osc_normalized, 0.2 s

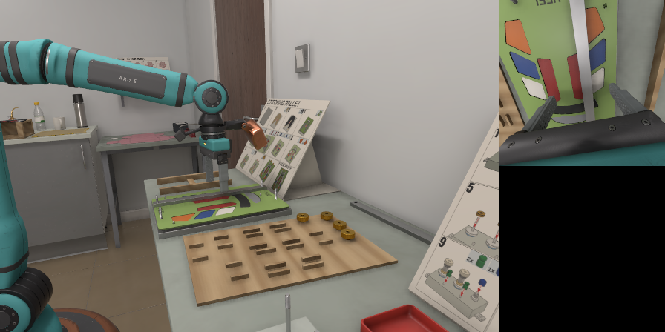R 546 -253 66, 0 0 -100, 20 98 0, 98. Camera 112 -980 310, 58 78 -24, 79 -61 -4

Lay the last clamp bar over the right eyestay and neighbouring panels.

[0.118, -0.248, 0.055, -0.006, -0.004, 0.350, -0.79]
